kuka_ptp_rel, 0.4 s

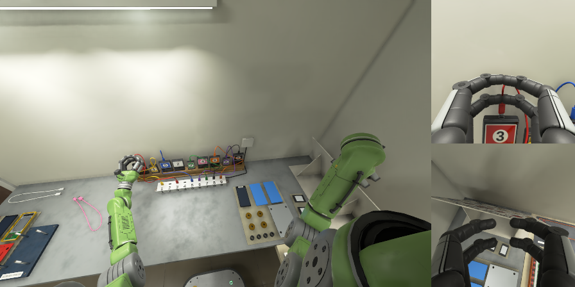R joints 46 2 43 105 100 148 -135, 356 -593 331, 16 -62 -77, -97 -26 1, 20, tips 18 -18 131, 18 18 131, -18 18 131, -18 -18 131. L joints 26 0 27 54 135 -43 -19, 692 351 207, 97 -8 21, -10 -99 6, 0, tips 18 4 131, 18 -4 131, -18 -8 130, -18 6 130. Torso joints 803. Base. Camera 114 -13 804, 71 -11 -69, -15 -99 0

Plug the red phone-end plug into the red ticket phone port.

R: PTP_REL {A1 0.04, A2 -0.04, A3 -0.01, A4 0.06, A5 0.04, A6 0.00, A7 -0.01}
R: GRIP(20.5)
L: PTP_REL {A1 0.05, A2 -0.73, A3 0.92, A4 0.73, A5 -1.20, A6 0.53, A7 1.16}
